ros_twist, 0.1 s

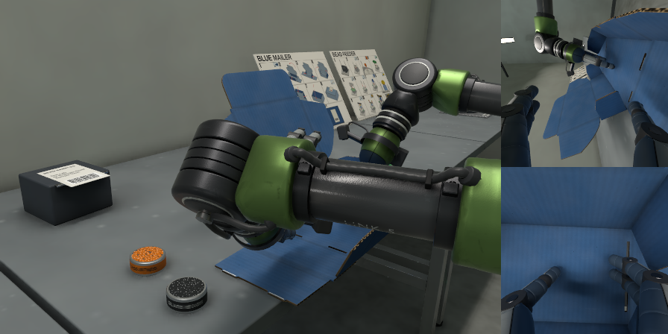R 551 -110 22, 31 0 -95, 13 -99 4, 70, tips 0 -44 146, 12 43 147, -12 43 146. L 542 105 114, 22 -97 -7, 9 9 -99, 126, tips 0 75 146, 12 -74 147, -12 -74 146. Base. Camera 238 573 317, 61 -73 -30, -77 -64 1

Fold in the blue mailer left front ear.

right_twist: {linear: {x: 0.000, y: 0.000, z: 0.000}, angular: {x: 0.00, y: 0.00, z: 0.00}}
right_gripper: {position: 0.073}
right_thumb: {thumb_x: 0.000, thumb_y: 0.000, thumb_z: 0.000}
right_index: {index_x: 0.000, index_y: 0.000, index_z: 0.000}
right_middle: {middle_x: 0.000, middle_y: 0.000, middle_z: 0.000}
left_twist: {linear: {x: -0.197, y: 0.104, z: -0.018}, angular: {x: -0.07, y: 0.24, z: 0.06}}
left_gripper: {position: 0.126}
left_thumb: {thumb_x: 0.000, thumb_y: 0.000, thumb_z: 0.000}
left_index: {index_x: 0.000, index_y: 0.000, index_z: 0.000}
left_middle: {middle_x: 0.000, middle_y: 0.000, middle_z: 0.000}
cmd_vel: {linear: {x: 0.000, y: 0.000}, angular: {z: 0.00}}
